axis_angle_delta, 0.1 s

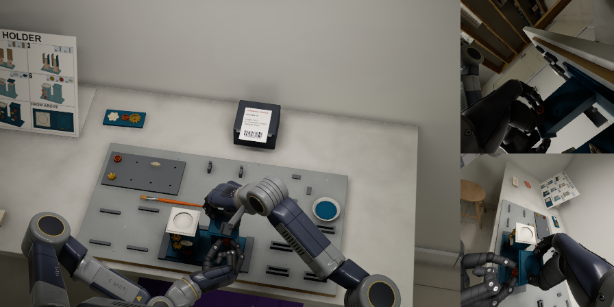R 508 -51 186, 1 0 -100, 50 87 1, 42, tips 15 18 124, 23 75 125, 6 75 125, -10 40 66, -21 39 59. L 464 -64 143, 100 -2 1, 2 99 13, 15, tips 15 -30 125, 24 -61 125, 6 -59 125, -10 -40 59, -20 -38 55. Base. Camera -311 -239 1621, 57 12 -81, 18 -98 -2

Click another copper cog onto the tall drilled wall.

right position: 0.0 -0.2 -0.9; rotation: -0.45 0.74 -0.49 0.6; gripper: 4.4; thumb: 0.2 -0.2 0.1; index: 0.0 0.0 0.0; middle: -0.1 0.0 0.1; ring: 0.0 0.0 0.0; little: 0.0 0.0 0.0
left position: 0.1 0.0 0.0; rotation: 0.27 0.86 -0.44 0.1; gripper: 1.8; thumb: 0.0 0.2 0.0; index: 0.0 -0.2 0.0; middle: 0.0 -0.3 0.0; ring: 0.0 0.0 0.0; little: 0.0 -0.1 0.1
base: 0.0 0.0 0.0
